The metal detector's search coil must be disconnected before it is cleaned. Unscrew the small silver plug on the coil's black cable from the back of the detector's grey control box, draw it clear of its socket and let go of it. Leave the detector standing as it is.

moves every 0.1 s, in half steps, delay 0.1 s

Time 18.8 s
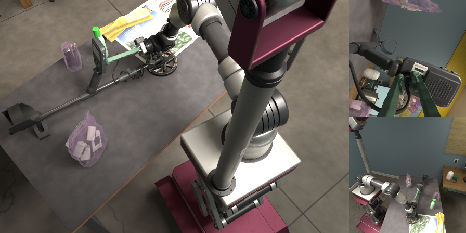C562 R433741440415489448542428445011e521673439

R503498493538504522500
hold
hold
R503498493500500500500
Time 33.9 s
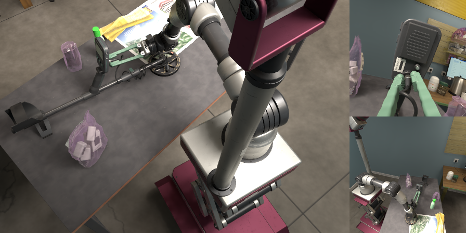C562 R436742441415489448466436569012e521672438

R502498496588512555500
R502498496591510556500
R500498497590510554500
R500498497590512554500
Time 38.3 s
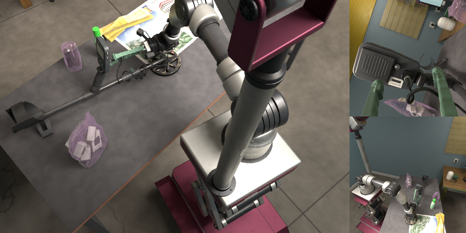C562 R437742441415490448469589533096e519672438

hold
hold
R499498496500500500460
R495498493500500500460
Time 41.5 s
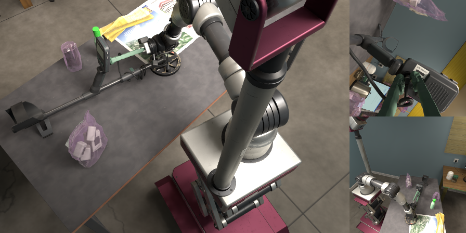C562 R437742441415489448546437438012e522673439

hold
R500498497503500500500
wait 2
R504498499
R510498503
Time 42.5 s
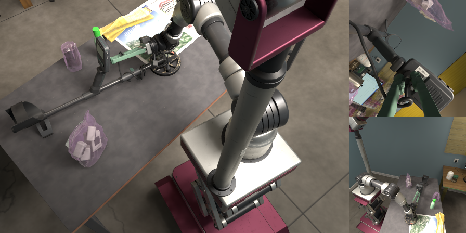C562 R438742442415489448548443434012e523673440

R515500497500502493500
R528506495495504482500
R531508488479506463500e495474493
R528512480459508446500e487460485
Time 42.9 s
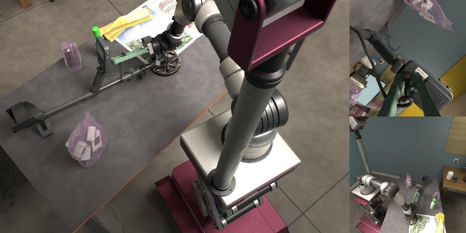C562 R442743441413495450541436435012e524666439

R521512478447512439500e485458482
R519514479443514440500e485466482
R519512482441518441500e482468481
R515512480441520444500e481472479
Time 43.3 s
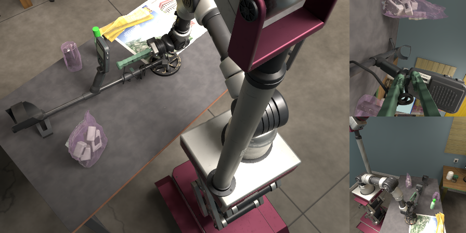C562 R446746438411513457505408461012e523656435

R515514480443524447500e482476481
R515516480441528448500e481478479
R515514480441532448500
R514516478443534450500
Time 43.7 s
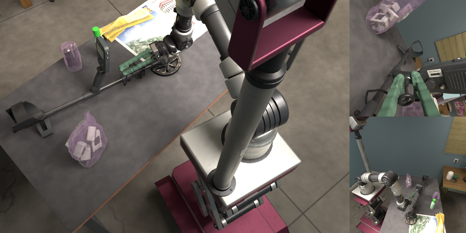C562 R449749434413533465460409514012e520643428

R512518479444538452500
R512520479443542454500
R514524478444546456500
R514528475447548456500
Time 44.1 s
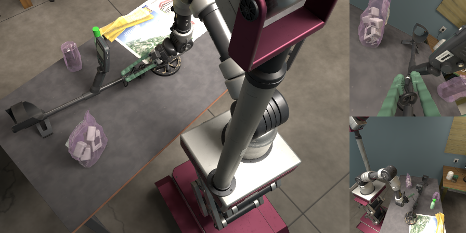C562 R452754430417549473446444562012e517636422

R514532475448550458500
R513540474451552461500e467508484
R515554472461548466500
R515572470471542469500
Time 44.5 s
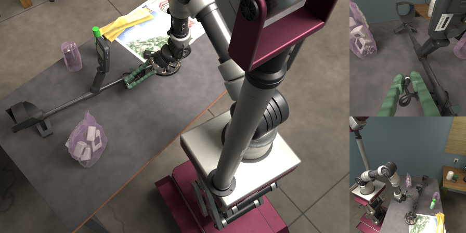C562 R454762425425564481466488593012e512634417

R512580475485524482500
R509580481495508493500
R506562488499502498500
R503538493
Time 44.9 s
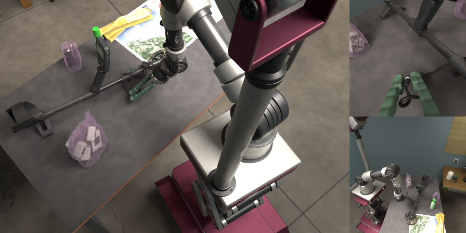C562 R456777421431571485480501598012e507643419

R501516494
hold
hold
hold
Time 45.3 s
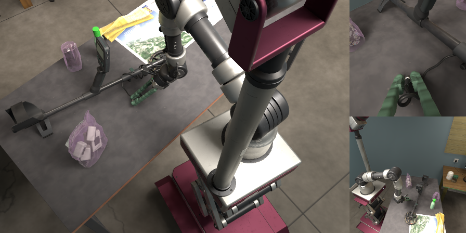C562 R457783420431571486480501598012e505648421

R502500496500500500540
R500500497500500500540
R500500497500500500540
R502498496500500500540
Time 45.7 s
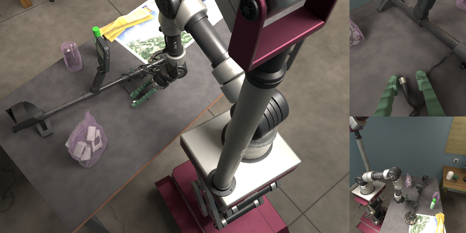C562 R457783421431571486480501598054e505648421

R502498496500500500526
hold
hold
hold
R510496497
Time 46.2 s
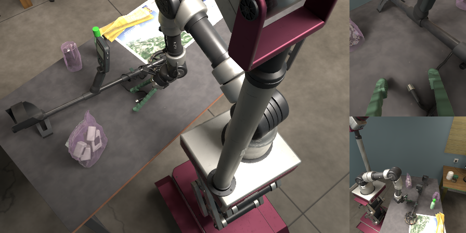C562 R457783421431571486480501598080e505648421

R530492501
R555488508
R575482513
R585474516
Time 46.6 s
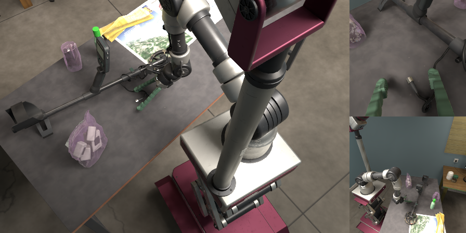C562 R463782422431571486480500598080e508647422

R586466515
R580454512
R569442510500498500500
R552440507e532458490
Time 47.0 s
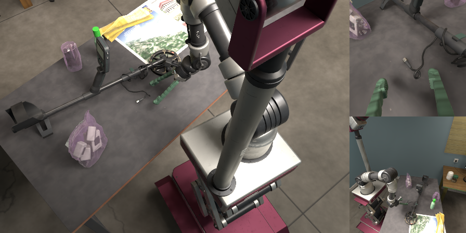C562 R482773426431571486481500598080e523637426

R534446503e518466485
R516464498
R506484498
hold
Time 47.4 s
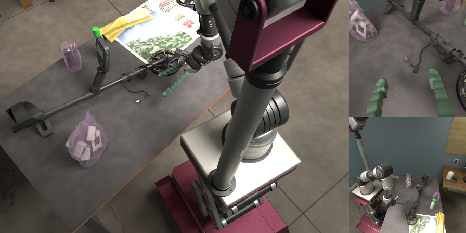C562 R489763427431571486480500598080e527629422

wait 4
R500500497
hold
R502500499
hold
hold
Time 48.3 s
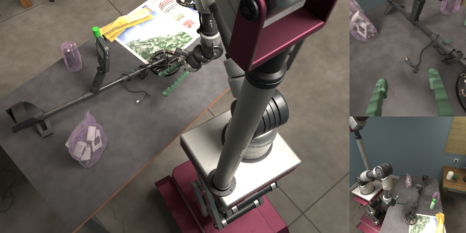C562 R488763427431571486480501598080e527629422

hold
hold
hold
hold
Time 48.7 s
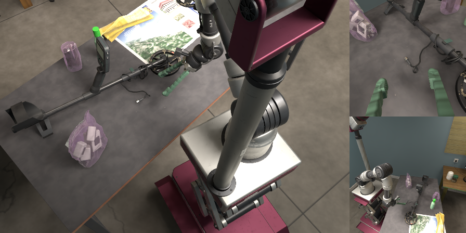C562 R488763427431571486480500598080e527629422

hold
hold
hold
hold
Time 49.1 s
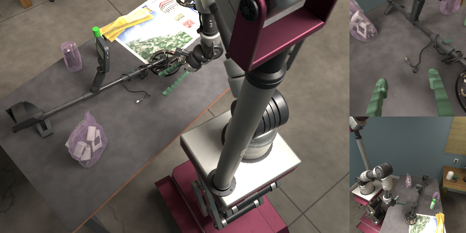C562 R488763427431571486480500598080e527629422

done
